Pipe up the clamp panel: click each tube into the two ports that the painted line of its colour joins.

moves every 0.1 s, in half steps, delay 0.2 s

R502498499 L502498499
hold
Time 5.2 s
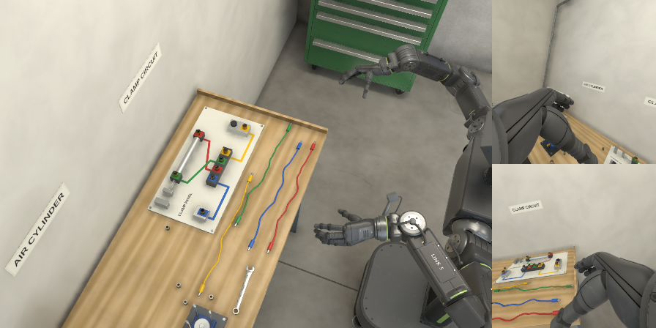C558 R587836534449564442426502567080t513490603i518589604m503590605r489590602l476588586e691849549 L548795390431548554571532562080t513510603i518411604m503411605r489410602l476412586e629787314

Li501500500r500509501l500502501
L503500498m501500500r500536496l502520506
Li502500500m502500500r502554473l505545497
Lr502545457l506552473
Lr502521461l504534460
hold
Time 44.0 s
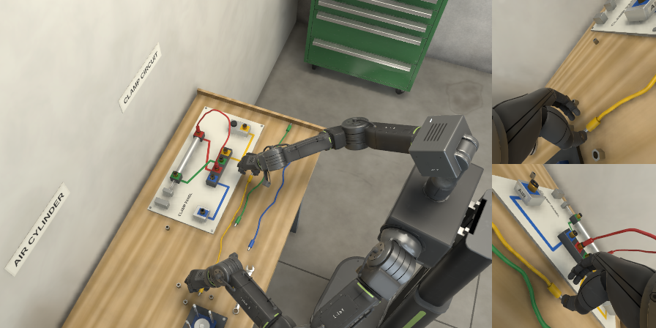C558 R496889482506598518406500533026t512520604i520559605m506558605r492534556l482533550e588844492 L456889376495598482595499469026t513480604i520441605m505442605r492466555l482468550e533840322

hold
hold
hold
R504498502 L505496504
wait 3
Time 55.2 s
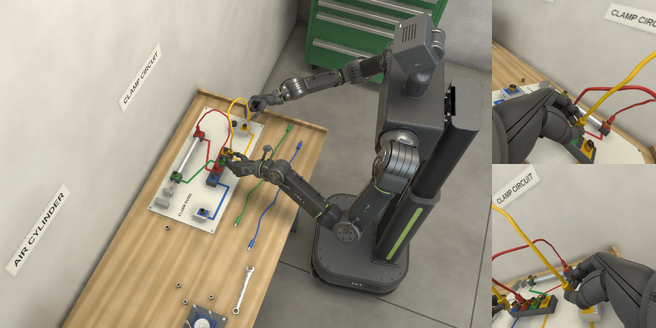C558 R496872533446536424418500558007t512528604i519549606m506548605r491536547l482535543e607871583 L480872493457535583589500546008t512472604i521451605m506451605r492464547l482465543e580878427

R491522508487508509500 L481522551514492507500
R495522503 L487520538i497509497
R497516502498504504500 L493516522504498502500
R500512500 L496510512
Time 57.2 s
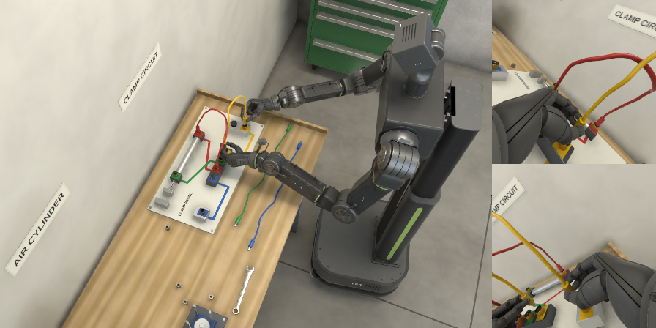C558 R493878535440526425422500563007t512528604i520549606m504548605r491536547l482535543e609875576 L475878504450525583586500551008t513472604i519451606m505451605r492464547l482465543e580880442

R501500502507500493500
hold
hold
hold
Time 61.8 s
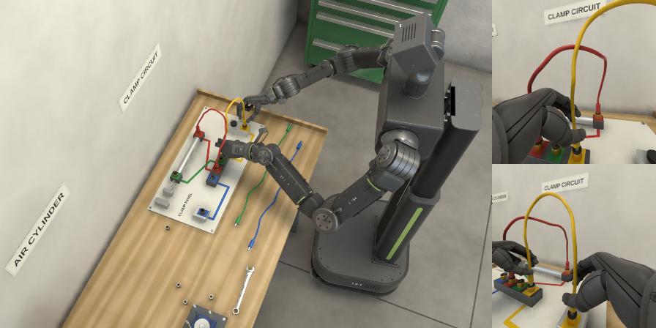C558 R492875533454567442411465530018t512524604i520555605m506554605r491534555l482533549e596860592 L474875506462567564592535519018t513476604i520445606m505446605r492467555l482467550e562869427

Rt500503500i500496500m500495500 Lt500496500i500506500m500505500
Rt500503500i500496500m500495500 Lt500496500i500505500m500505500
Rt500503500i500496500m500494500 Lt500496500i500505500m500505500
R502500499t500503500i500496500m500494499 Lt500496500i500506499m500505500
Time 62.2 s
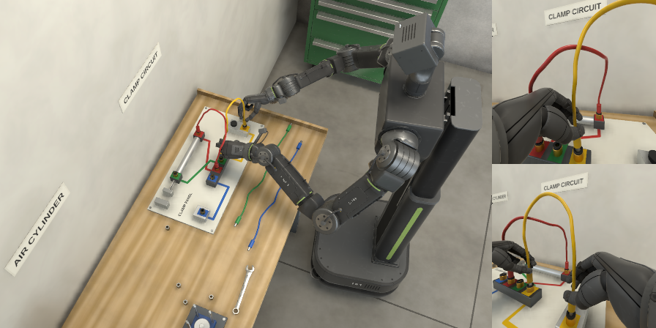C558 R492875533454567442411465530007t513528604i520549605m506547606r491534555l482533550e597859592 L474875505462567564592535519005t513471604i520454606m505452605r492467555l482467550e562869427

R502502499t500503500i500495500m500494499 L503502501t500495500i500506499m500505500
R502506499t500504500i500495500m500494499 L501506502t500494500i500506499m500506500
R501508497i500495500m499495500 L501510504t500498499m500506499
R499512498t500505500i500495499m499499499 L499514503t500489497i498505498m499506498
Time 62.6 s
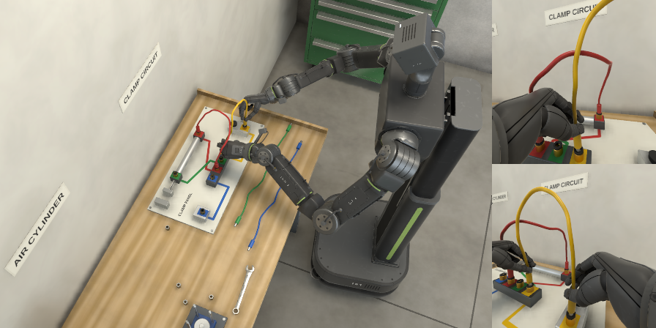C558 R492875533454567442411465530000t513530604i520544605m506543606r491534555l482533550e597860592 L474875505462567564592535519000t513469605i521458606m506456606r492467555l482467550e562869427

R499514498t500503499i500497499m499496498 L499516503t501478491i496509496m498511494r500500498l500500498
Rt501514495i498494497m499490495r500500499l500500499 L498514501499500498500t503468485i494513494m497515491
Rt502523489i496490495m498485492r500500497l500500498 Lt504467483i494513493m497517490r500500497l501500498
Rt503530484i496487493m496483490 Ll501500498
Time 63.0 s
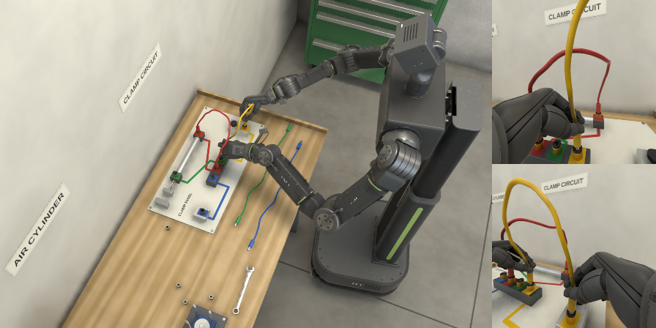C558 R492876533454567442411465530000t513532605i520540605m506542606r491534555l482533550e597860591 L474876506461566564592535519000t513468605i520462604m506455606r492467554l482467549e563869427

Rl501500498 Lr500500498
Rt504528485i498487493r500500498l501501498 Li495511494r500500498l500500498
Rr500500498 Lr500500498l500500498
Rt504526486r500500498l500500498 Lr500500498
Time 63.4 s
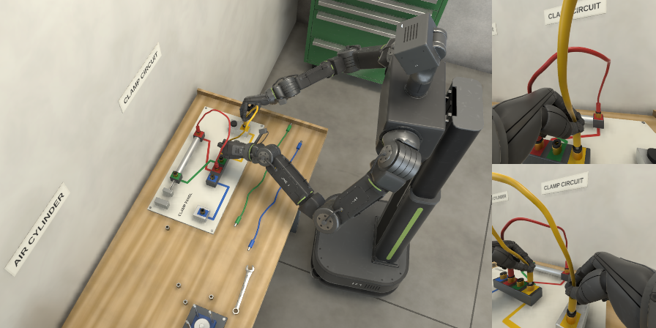C558 R492876533454567442411465530000t512535603i518540605m506540606r492534553l482533547e596860591 L474876506462567564592535519000t513467605i520463604m507455606r492467552l483467547e562869427

Ri496489494r500500498l500500498 Lr500500498l500500498
Rr500500498 Lr500499498l500499498
Rr500500498l500501498
R500506500t504522489i497491496m498486492l500500499
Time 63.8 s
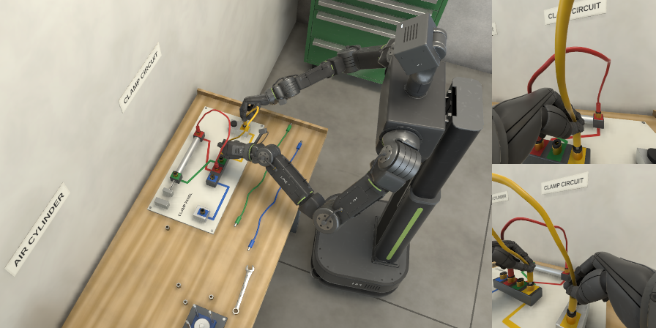C558 R492876533454567442411465530000t512536603i519538604m506541606r492534550l482533545e596860591 L474876506462567564592535519000t513467605i520463604m507455606r492467549l482467544e562869427

R500504500t502509495i500501499m499497496r500500502l500500501 Lr500499499l500499499
R500502500t501493501i501512502m500509499r500500504l500499503
R502498499t501487501i502515501m500514499l500499506
R502494499t500484503i501514501m500514500 Lr499499499l500499500
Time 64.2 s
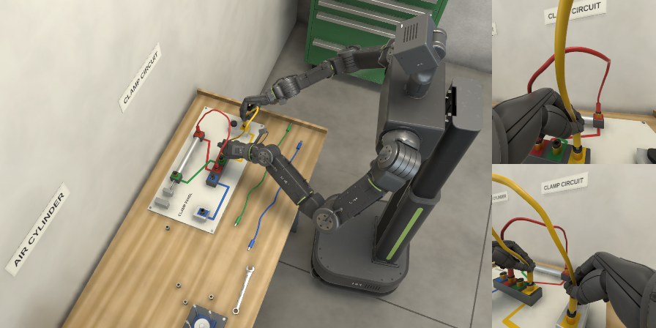C558 R492876533454567442411465530000t512537603i520539604m505541606r492534549l482534544e596860591 L474876506462567564592535519000t513467605i520463604m507455606r492466548l482466543e562869427

R504490499i500508500m500508501r500500502
R507492503t500496501i499503500
R509494506m500499500r500500502 Lr500499500
R509498506t500501500e505492511
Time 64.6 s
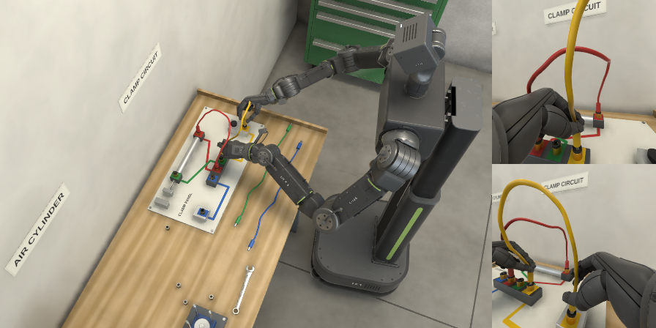C558 R492876533454567442411465530019t512523605i521555605m506556605r492534553l482533549e596860592 L474876506462567564592535519000t513467605i520463604m507455606r491465547l482465543e562869427

hold
Rr500500501
hold
hold
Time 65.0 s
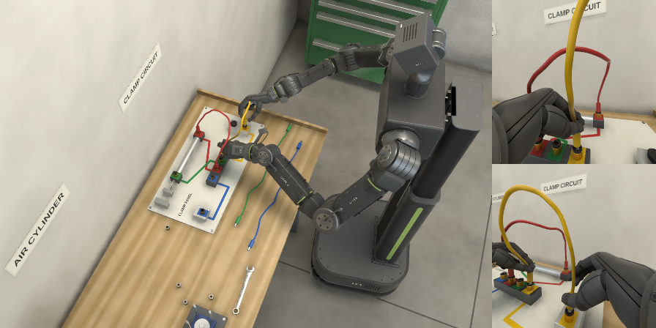C558 R494875534454567442411465530020t513523605i520555605m505555605r492534555l482533550e597859593 L474876506462567564592535519000t513467605i520463604m506455606r492464547l482465543e562869427

hold
hold
R498500501
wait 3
R497500499t500504500i500497500m500497500
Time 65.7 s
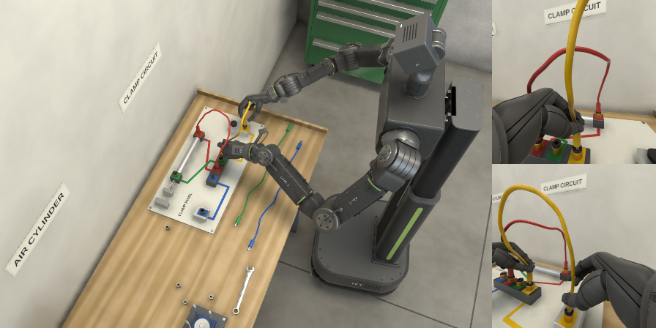C558 R493875534454567442411465530019t512523605i520555605m505555605r492534556l482533550e597859593 L474876506462567564592535519000t513467605i520463604m506455606r492464547l482465543e562869427

Rt500506500i500495500m500495500
R497500499t500507500i500495500m500495500
R498500501t500506500i500494500m500495500
Rt500506500i500494500m500495500
Rt500506500i500494500m500495500
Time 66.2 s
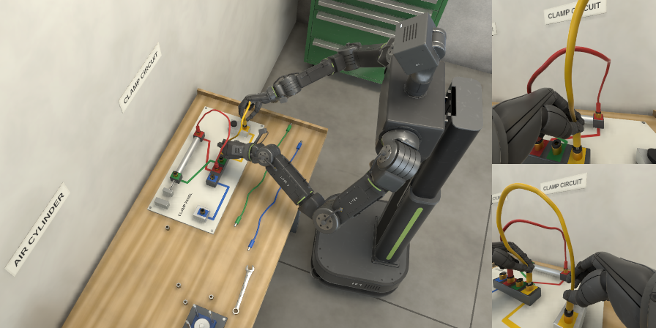C558 R493875534454567442411465530009t513529605i520551605m505550605r492534556l482533550e597859593 L474876506462567564592535519000t513467605i520463604m506455606r492464547l482465543e562869427

R499500498t500506500i500494500m500495500
R498502497t500508499i500494499m500494500
R496506493i499493498m500493499
R494510492t500506498m499496498
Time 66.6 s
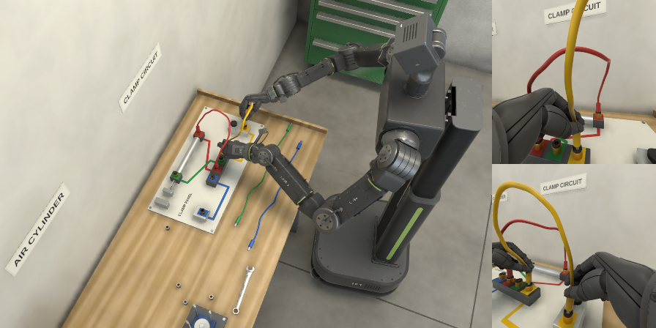C558 R493875534454567442411465530001t512532606i521545606m506547606r492534556l482533550e597859593 L474876506462567564592535519000t513467605i520463604m506455606r492464547l482465543e562869427

R496512493t501517494i497492497m499492496r500500499
R497514495t503530488i495487494m498486492r500500497l501500498
Rt504537482i494484492m498481490
R499512498m498481490
